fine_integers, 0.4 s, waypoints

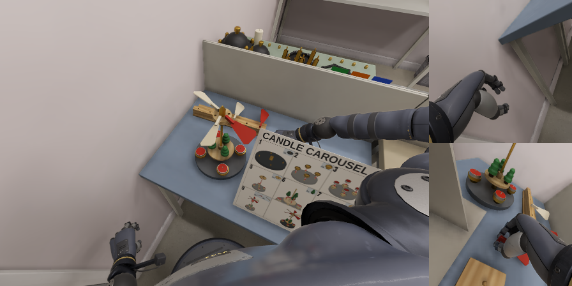R 393 -391 774, -5 14 -99, 73 69 6, 0, tips 17 37 123, 16 59 125, 7 45 63, -10 43 56, -22 42 51. L 309 200 687, 26 2 -97, -96 -8 -26, 30, tips 15 -24 124, 23 -69 125, 7 -69 125, -10 -40 66, -21 -39 60. Base. Head -21 55. Camera 117 -26 1420, 53 -21 -82, -36 -93 0
39317,-39082,77404,-11945,-27875,-1643,44,1650,3667,12318,1608,5889,12471,653,4534,6309,-1030,4287,5563,-2183,4153,5096,30943,20039,68668,-21676,19869,-2645,3014,1466,-2386,12419,2334,-6891,12544,651,-6909,12528,-1011,-3989,6604,-2131,-3883,5960,0,0,0,-3717,9662

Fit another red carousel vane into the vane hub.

39227,-39150,77491,-11983,-27965,-1523,763,1553,2914,12517,1600,5911,12470,647,4497,6319,-1068,4239,5613,-2136,4151,5098,30959,20023,68672,-21675,19871,-2640,3013,1470,-2408,12393,2319,-6903,12538,654,-6913,12524,-1018,-3987,6602,-2100,-3893,5966,0,0,-1,-3691,9662
